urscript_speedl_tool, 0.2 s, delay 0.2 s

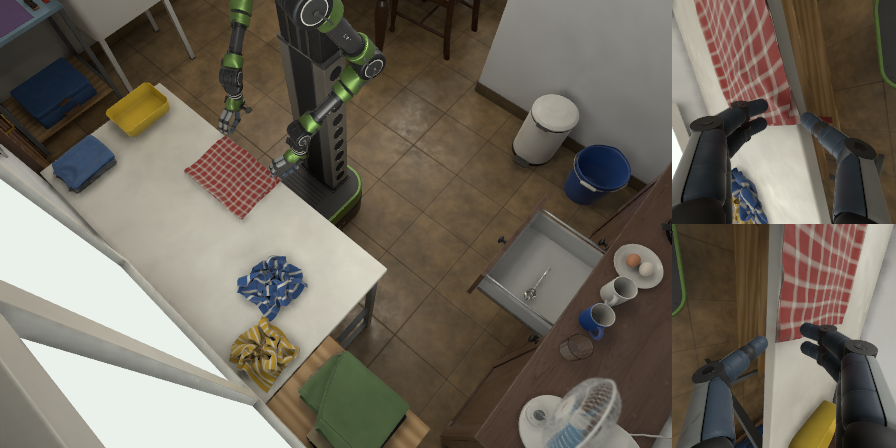R -499 1551 1158, -34 70 -63, -33 -71 -62, 35, tips 0 -27 146, 12 26 147, -12 26 147. L -276 1552 946, -67 70 -24, 66 71 24, 36, tips 0 27 146, 12 -26 146, -12 -26 147. Base. Camera 1827, -3 91 42, 100 3 0

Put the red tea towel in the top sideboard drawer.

speedl(in_tool([-0.015, 0.053, -0.038, 0.09, 0.01, -0.08]), a=5) # right
rq_move(173) # right
set_thumb([0.000, -0.015, 0.000]) # right
set_index([0.000, 0.007, 0.000]) # right
set_middle([0.000, 0.014, 0.000]) # right
speedl(in_tool([0.033, -0.026, -0.047, -0.12, -0.02, -0.14]), a=5) # left
rq_move(175) # left
set_thumb([0.000, 0.005, 0.001]) # left
set_index([0.000, -0.007, 0.000]) # left
set_middle([0.000, -0.007, 0.000]) # left
set_base([0.000, 0.000, 0.00])
